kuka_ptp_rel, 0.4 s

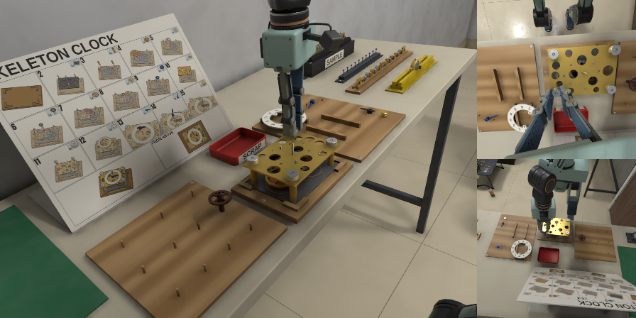R joints -25 38 -43 110 35 46 132, 485 -64 74, 0 0 -100, -19 98 0, 18. Torso joints 342. Base. Camera 130 451 396, 60 -60 -53, -75 -65 -11

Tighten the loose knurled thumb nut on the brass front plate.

PTP_REL {A1 -1.24, A2 0.92, A3 -1.93, A4 -0.16, A5 1.95, A6 0.98, A7 7.86}
GRIP(12.4)
